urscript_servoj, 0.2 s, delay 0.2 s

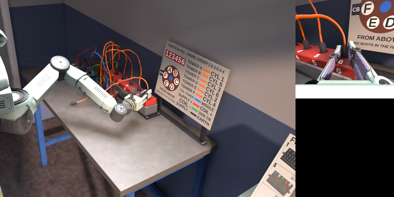R joints -49 104 114 111 -2 -85 63, 904 97 119, 90 44 2, 44 -90 0, 18. Torso joints 602. Base. Camera 126 -1114 909, 47 73 -50, 86 -51 7
servoj([-0.8524, 1.8215, 1.9860, 1.9408, -0.0386, -1.4830, 1.0965])
rq_move(216)
set_torso([0.602])
set_base([0.000, 0.000, 0.0000])

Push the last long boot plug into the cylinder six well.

servoj([-0.8496, 1.8168, 1.9904, 1.9362, -0.0259, -1.4865, 1.0918])
rq_move(184)
set_base([0.000, 0.000, 0.0001])
